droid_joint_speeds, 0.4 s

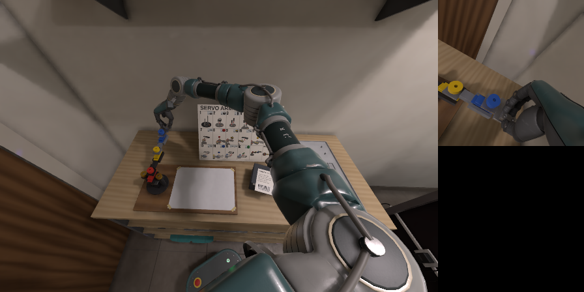R joints 86 29 -94 57 113 -50 -32, 705 -77 209, -4 6 -100, 62 79 3, 9, tips 15 33 124, 24 57 126, 7 58 125, -10 43 56, -22 42 51. Torso joints 768. Base. Head -29 50. Camera 123 -41 684, 56 -31 -77, -49 -87 0

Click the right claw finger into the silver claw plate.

[-0.05, -0.06, 0.12, -0.16, 0.11, -0.19, -0.35, 1.00, 0.000, 0.000, 0.000, 0.000, 0.000, 0.000, 0.000, 0.000, 0.000, 0.000, 0.000, 0.000, 0.000, 0.000, 0.000, 0.000, 0.000, 0.000, 0.000, 0.00, 0.00]
